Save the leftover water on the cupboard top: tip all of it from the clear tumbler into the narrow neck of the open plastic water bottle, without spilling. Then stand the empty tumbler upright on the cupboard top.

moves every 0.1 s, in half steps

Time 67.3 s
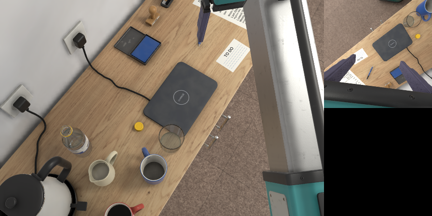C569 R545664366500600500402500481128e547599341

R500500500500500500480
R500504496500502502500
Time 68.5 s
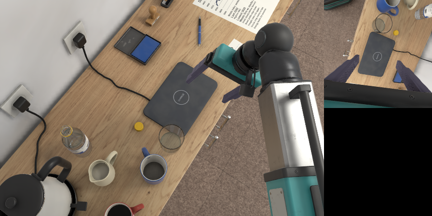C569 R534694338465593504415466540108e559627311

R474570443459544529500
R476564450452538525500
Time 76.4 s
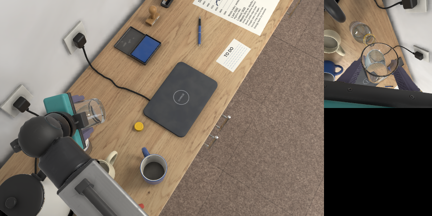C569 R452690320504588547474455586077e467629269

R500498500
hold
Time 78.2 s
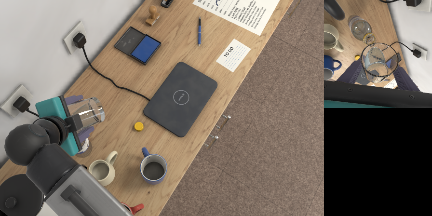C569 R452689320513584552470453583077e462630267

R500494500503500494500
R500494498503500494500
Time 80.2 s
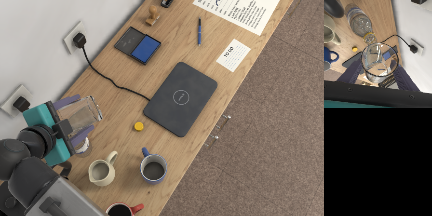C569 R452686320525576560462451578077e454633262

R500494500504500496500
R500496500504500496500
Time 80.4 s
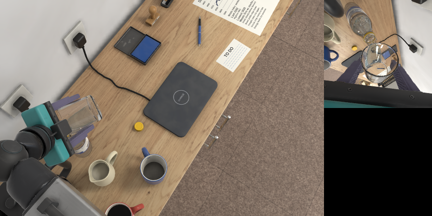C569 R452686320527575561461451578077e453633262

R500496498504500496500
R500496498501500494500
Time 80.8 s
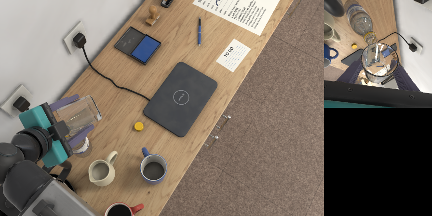C569 R452685320530573562459451577077e451634261

R500496500504500496500
R500494500504500496500
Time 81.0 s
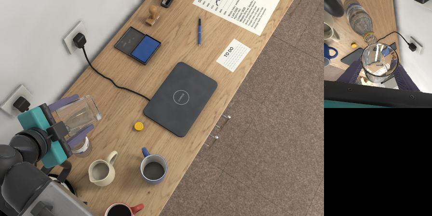C569 R452685320531571563459450576077e450635261

R500494500504500496500
R500496498504500496500
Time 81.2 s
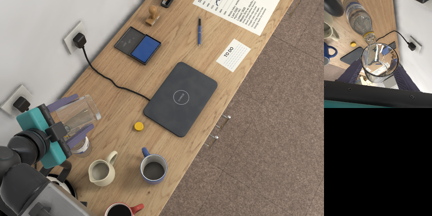C569 R451685320532570564458450576077e449635260

R500496498502500496500
R500494500504500496500
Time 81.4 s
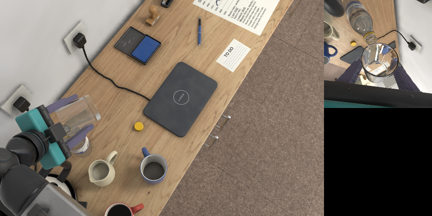C569 R451684320533569564457450575077e449636260

R500494500504500496500
R498496498503500494500
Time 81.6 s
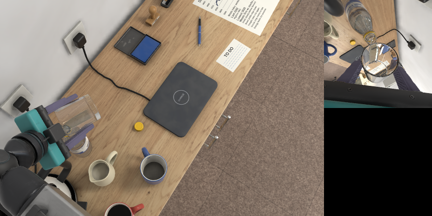C569 R452684320534568565456450575077e448636259

R498496498503500494500
R498494500503500494500
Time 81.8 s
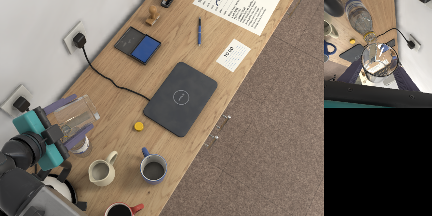C569 R451684320536566566455450574077e447637259

R500494500503500494500
R500494498505500493500
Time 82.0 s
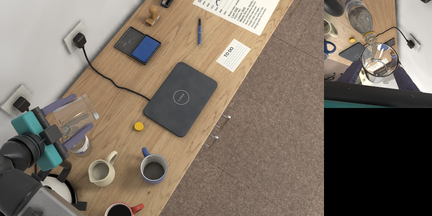C569 R451683320537564567454450573077e446637259

R498494498505500491500
R498494498505500491500
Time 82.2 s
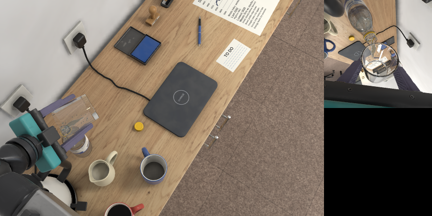C569 R451683319539562568452450572077e444638258

R500494500503500494500
hold
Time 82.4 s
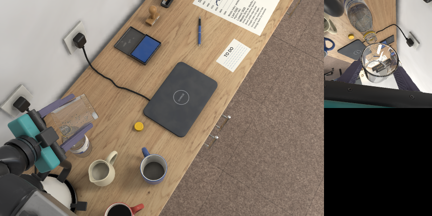C569 R451682319540560569451450572077e443639257

hold
hold
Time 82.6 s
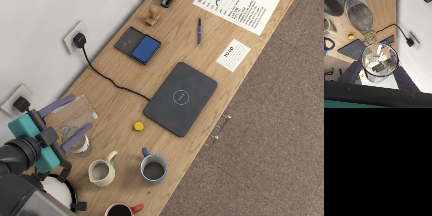C569 R451682319540560569451451572077e443639257

hold
R498496498504500496500
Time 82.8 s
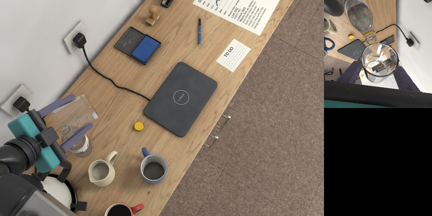C569 R451682319541560569451450572077e443639257

R498494498507500491500
R498494498505500491500
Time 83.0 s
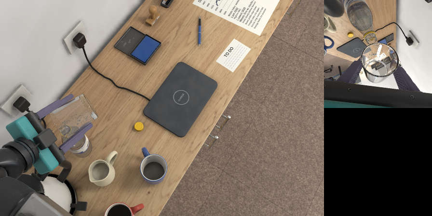C569 R451682319543557571449450570077e442641256

R498496498503500494500
hold
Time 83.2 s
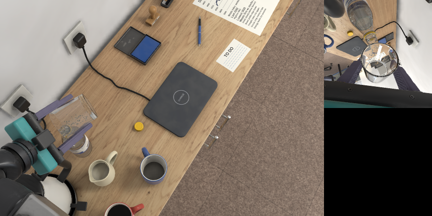C569 R450682319544555571448451570077e441641256

R500498500
hold
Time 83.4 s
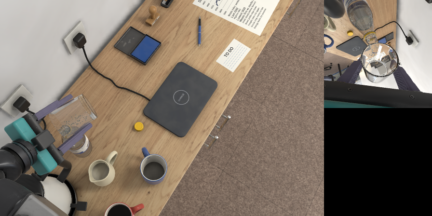C569 R450682319544555571448451570077e441642256

hold
hold
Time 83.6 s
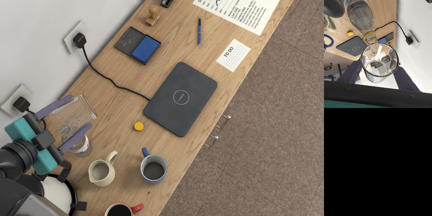C569 R450682319544555571448451570077e441642256

hold
R506500503498500504500
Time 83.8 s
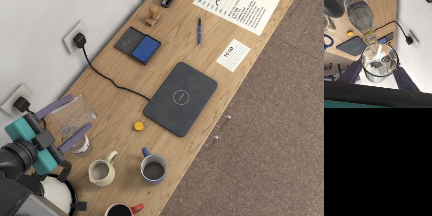C569 R450682319544556571449451570077e441642256

R515502506495500511500
R528508513488500519500
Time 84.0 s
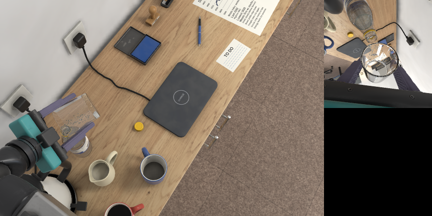C569 R452682320540560569451450572077e443640257

R538514518483500526500
R551520521476496537500
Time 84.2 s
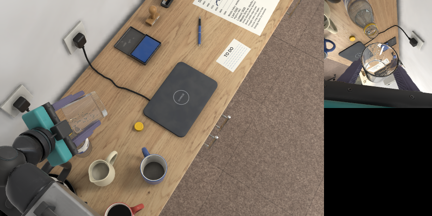C569 R457684322533569564457451575077e451637261

R557522522473490543500
R562524517469486548500
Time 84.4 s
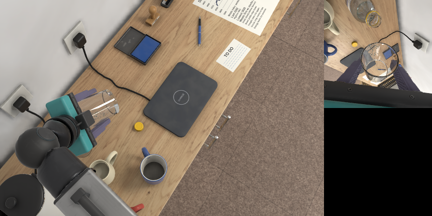C569 R464687325517580557462452579077e465632266

R561526509467484548500
R559526504467484546500
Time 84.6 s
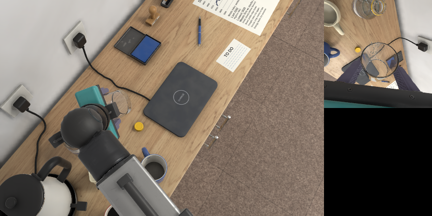C569 R470690326499589546465456583077e483629272

R556526498467484544500
R555526492464484542500
